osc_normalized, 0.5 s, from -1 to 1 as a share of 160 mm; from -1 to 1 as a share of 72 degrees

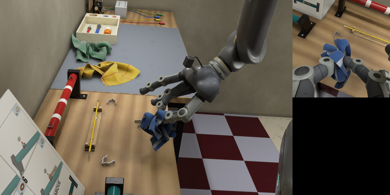R 453 -150 132, 57 46 -68, 69 -72 9, 1, tips 0 -14 176, 30 94 177, 0 10 178, -30 95 177. Base. Camera 235 560 586, 31 -82 -48, -91 -40 9

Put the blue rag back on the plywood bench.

[0.046, 0.037, -0.149, 0.000, 0.000, 0.000, 1.00, 0.000, 0.026, -0.009, 0.000, 0.007, -0.007, 0.000, -0.037, -0.018, 0.000, 0.005, -0.006, 0.000, 0.000, 0.000]
